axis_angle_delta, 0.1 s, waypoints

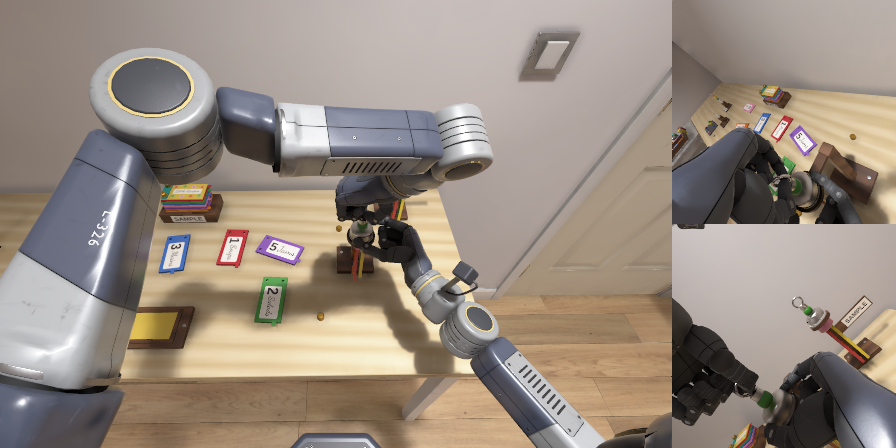R 480 -55 199, 37 93 1, 93 -37 -1, 23, tips 16 20 125, 17 71 125, 7 45 63, -10 43 56, -22 42 51. L 481 -47 239, 1 0 -100, -49 -87 0, 0, tips 17 -38 107, 19 -52 109, 6 -43 73, -10 -40 66, -21 -39 60. Base. Head 0 49. Camera 110 -1 656, 65 0 -76, 0 -100 0

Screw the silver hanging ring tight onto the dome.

right position: 0.0 0.0 -0.1; rotation: -0.83 -0.56 0.05 0.2; gripper: 0.8; thumb: -0.1 3.1 -0.9; index: 0.3 -3.0 -1.1; middle: 0.0 0.0 0.0; ring: 0.0 0.0 0.0; little: 0.1 -0.1 0.1
left position: 0.0 0.0 -0.1; rotation: 0.01 0.01 -1.00 5.7; thumb: 0.0 -0.3 -0.1; index: 0.0 0.3 -0.2; middle: 0.0 0.0 0.0; little: -0.1 0.0 0.0
base: 0.0 0.0 0.0
head: 0.7 0.1
